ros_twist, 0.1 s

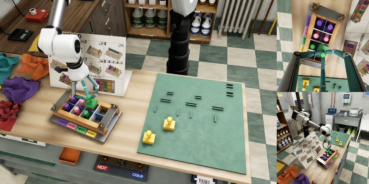R 60 -749 133, -1 2 -100, -15 99 3, 16, tips 0 -13 198, 13 8 199, -13 8 199. Base. Camera 708 -1007 914, -49 42 -76, 70 71 -6

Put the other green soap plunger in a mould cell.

twist: {linear: {x: 0.000, y: 0.000, z: 0.000}, angular: {x: 0.00, y: 0.00, z: 0.00}}
gripper: {position: 0.013}
thumb: {thumb_x: 0.000, thumb_y: 0.000, thumb_z: 0.000}
index: {index_x: 0.000, index_y: 0.000, index_z: 0.000}
middle: {middle_x: 0.000, middle_y: 0.000, middle_z: 0.000}
cmd_vel: {linear: {x: 0.000, y: 0.000}, angular: {z: 0.00}}
